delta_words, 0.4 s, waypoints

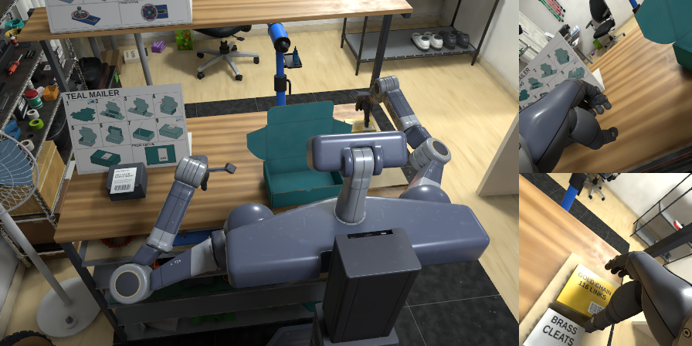R 388 980 1293, 0 100 0, -12 0 99, 94, tips 15 -8 124, 21 101 125, 4 101 125, -13 102 121, -28 101 104. L -192 904 875, -2 99 17, 12 17 -98, 32, tips 15 -23 125, 22 -70 126, 3 -70 125, -13 -71 121, -28 -72 109. Base. Camera 1926, -2 71 71, 100 2 0

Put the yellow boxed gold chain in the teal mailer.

R left 1 down 16 away 11 tipaway 1 open 1t500500500i500500500m500500500r500500500 L right 1t500501500i500499500m500500500r500500500l500500500 B500500500
